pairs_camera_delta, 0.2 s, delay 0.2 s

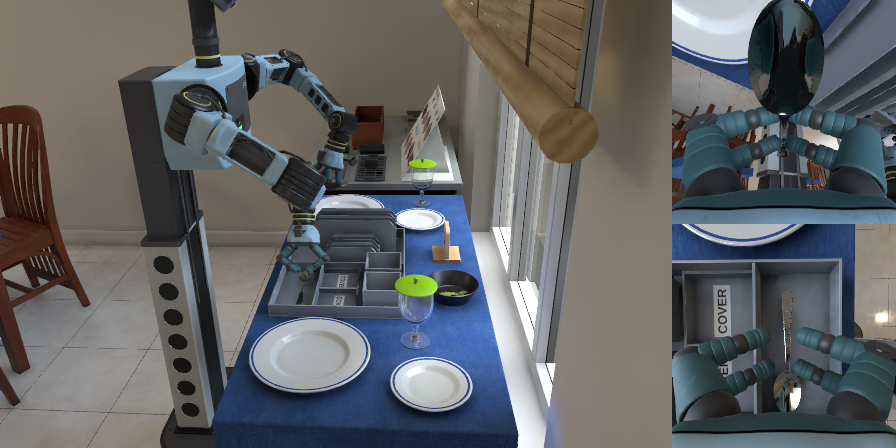R -87 136 1552, -1 100 -8, -99 -1 11, 21, tips 19 -19 109, 19 18 109, -19 17 108, -19 -17 108. L -44 -103 1858, -29 93 22, 47 34 -82, 1, tips 19 9 107, 19 -8 107, -19 -10 108, -19 10 108. Base. Camera 1591, -4 -91 -42

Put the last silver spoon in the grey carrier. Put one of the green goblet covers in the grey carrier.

R: position x=+38 y=-14 z=-105 rotation rx=-0.2 ry=+0.0 rz=+0.1 grip=+1 thumb thumb_x=+0 thumb_y=+0 thumb_z=+0 index index_x=+0 index_y=+0 index_z=+0 middle middle_x=+0 middle_y=+2 middle_z=+1 ring ring_x=+0 ring_y=-2 ring_z=+1 | L: position x=-29 y=+52 z=-128 rotation rx=-2.9 ry=-18.3 rz=-6.2 grip=-1 thumb thumb_x=+0 thumb_y=+0 thumb_z=+0 index index_x=+0 index_y=+1 index_z=-1 middle middle_x=+0 middle_y=+4 middle_z=-2 ring ring_x=+0 ring_y=-4 ring_z=-2
